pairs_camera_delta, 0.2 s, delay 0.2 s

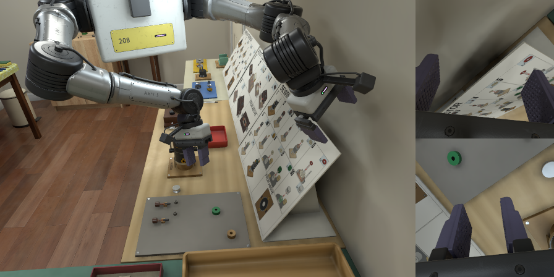R -30 63 823, 17 96 21, -86 4 51, 36. L 256 -45 582, 64 58 51, -62 78 -10, 94. Base. Camera 1415, -5 -85 -53

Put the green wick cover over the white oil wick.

R: position x=+37 y=+71 z=-35 rotation rx=-5.3 ry=-34.9 rz=-4.5 | L: position x=+0 y=+0 z=+0 | base forward=+0 left=+0 turn_left=+0.0
